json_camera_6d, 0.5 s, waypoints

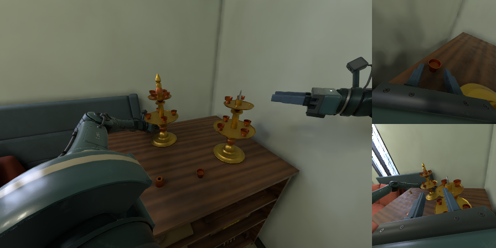R 289 -87 390, -75 -24 62, 66 -34 67, 44. L -188 11 881, 56 1 83, 79 29 -54, 49. Base. Head 49 27. Camera 443, 0 -89 -46
{"right": {"position": [0.289, -0.087, 0.390], "rotation": [-0.057, -0.909, -0.413, 0.661, -0.344, 0.667], "gripper": 0.044}, "left": {"position": [-0.188, 0.011, 0.881], "rotation": [0.245, -0.958, -0.150, 0.789, 0.287, -0.543], "gripper": 0.049}, "base": [0.000, 0.000, 0.000], "head": [0.849, 0.479]}

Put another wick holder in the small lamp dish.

{"right": {"position": [0.289, -0.087, 0.390], "rotation": [-0.056, -0.909, -0.413, 0.661, -0.344, 0.667], "gripper": 0.044}, "left": {"position": [-0.172, 0.006, 0.899], "rotation": [0.245, -0.958, -0.150, 0.790, 0.287, -0.542], "gripper": 0.049}, "base": [0.000, 0.000, 0.000], "head": [0.849, 0.479]}
